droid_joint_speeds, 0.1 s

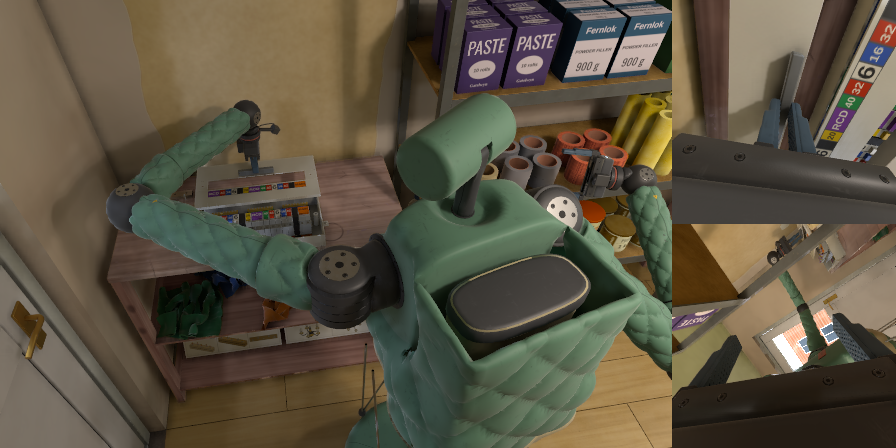R joints -48 29 68 134 -30 77 -133, 282 -516 272, 50 86 5, -31 23 -92, 110. L joints 89 45 -94 95 88 -85 -54, 837 237 129, 1 0 -100, -97 24 -1, 11. Torso joints 696. Base. Camera -461 454 1139, 66 -26 -71, -38 -92 -2

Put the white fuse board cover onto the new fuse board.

[0.00, 0.01, 0.00, -0.01, 0.00, 0.00, 0.00, 0.00, 0.04, 0.44, -0.06, 0.75, -0.04, 0.02, 0.31, 1.00, -0.003, 0.000, 0.000, 0.00]
